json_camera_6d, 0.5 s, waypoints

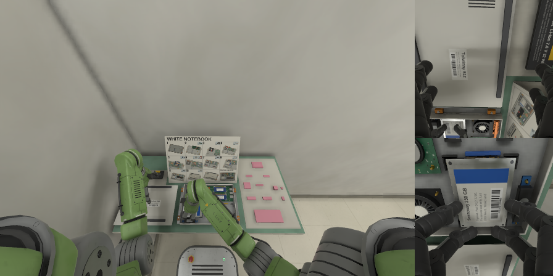R -98 370 718, -24 66 71, 0 73 -68, 51, tips 18 -33 147, 18 33 147, -18 17 144, -18 -17 144. L -303 257 721, 0 67 74, 0 -74 67, 126, tips 18 72 147, 18 -72 147, -18 -72 147, -18 72 147. Base. Camera 822, 0 -68 -74
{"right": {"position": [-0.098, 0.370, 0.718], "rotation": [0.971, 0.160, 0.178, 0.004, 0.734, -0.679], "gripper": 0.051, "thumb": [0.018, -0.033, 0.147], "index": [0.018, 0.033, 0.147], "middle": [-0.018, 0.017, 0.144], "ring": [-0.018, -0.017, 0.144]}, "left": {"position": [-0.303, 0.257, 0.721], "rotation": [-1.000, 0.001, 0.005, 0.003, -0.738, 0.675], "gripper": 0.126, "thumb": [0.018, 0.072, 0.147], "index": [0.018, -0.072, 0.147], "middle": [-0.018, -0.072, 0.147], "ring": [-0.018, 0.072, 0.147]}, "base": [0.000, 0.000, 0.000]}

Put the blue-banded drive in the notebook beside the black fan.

{"right": {"position": [-0.097, 0.363, 0.712], "rotation": [0.971, 0.160, 0.178, 0.004, 0.734, -0.679], "gripper": 0.060, "thumb": [0.018, -0.038, 0.146], "index": [0.018, 0.037, 0.147], "middle": [-0.018, 0.037, 0.147], "ring": [-0.018, -0.037, 0.147]}, "left": {"position": [-0.322, 0.224, 0.785], "rotation": [-0.990, 0.095, 0.108, 0.003, -0.736, 0.677], "gripper": 0.090, "thumb": [0.018, 0.056, 0.147], "index": [0.018, -0.049, 0.147], "middle": [-0.018, -0.049, 0.147], "ring": [-0.018, 0.049, 0.147]}, "base": [0.000, 0.000, 0.000]}
